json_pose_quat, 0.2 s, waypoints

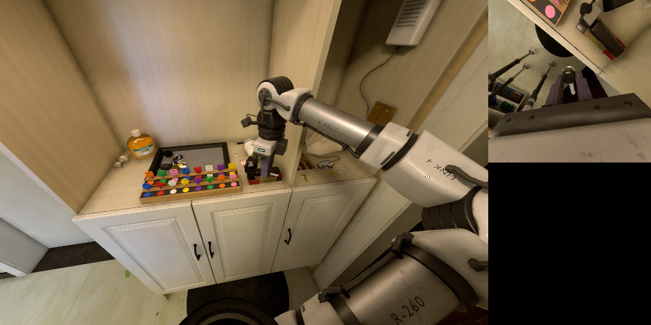R 611 -166 134, 0 -1 -100, 75 -66 0, 24. Base. Head -12 38. Camera 254 -18 459, 77 -17 -61, -21 -98 0
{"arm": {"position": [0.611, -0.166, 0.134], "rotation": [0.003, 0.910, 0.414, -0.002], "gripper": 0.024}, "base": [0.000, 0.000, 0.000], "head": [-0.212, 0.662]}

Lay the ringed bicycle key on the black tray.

{"arm": {"position": [0.650, -0.122, 0.137], "rotation": [0.002, 0.897, 0.442, 0.004], "gripper": 0.000}, "head": [-0.213, 0.662]}
